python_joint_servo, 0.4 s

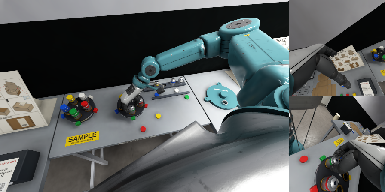R joints 89 51 -110 115 97 -37 -33, 374 -127 118, 0 -1 -100, 6 100 -1, 24, tips 14 25 124, 24 64 126, 7 65 125. L joints 108 58 -49 97 80 -112 33, 446 352 528, 0 0 -100, -100 0 0, 96, tips 15 12 123, 21 -106 124, 4 -106 125. Torso joints 394. Base. Head -31 54. Camera 104 -37 591, 51 -31 -81, -52 -85 0
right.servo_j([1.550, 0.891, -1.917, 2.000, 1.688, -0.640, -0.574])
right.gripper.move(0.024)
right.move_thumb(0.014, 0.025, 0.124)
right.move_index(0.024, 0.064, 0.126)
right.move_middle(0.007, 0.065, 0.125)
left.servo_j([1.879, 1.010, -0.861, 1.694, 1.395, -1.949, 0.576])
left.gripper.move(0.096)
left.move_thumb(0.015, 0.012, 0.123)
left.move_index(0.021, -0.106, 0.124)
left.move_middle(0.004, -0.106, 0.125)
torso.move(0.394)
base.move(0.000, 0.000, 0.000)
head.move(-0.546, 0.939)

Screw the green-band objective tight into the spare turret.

right.servo_j([1.324, 0.978, -1.704, 2.223, 0.906, -0.776, 0.465])
right.gripper.move(0.009)
right.move_thumb(0.018, 0.045, 0.118)
right.move_index(0.022, 0.053, 0.122)
right.move_middle(0.006, 0.054, 0.121)
left.servo_j([1.882, 1.009, -0.860, 1.695, 1.396, -1.953, 0.577])
torso.move(0.393)
base.move(0.000, 0.000, -0.001)
head.move(-0.543, 0.938)
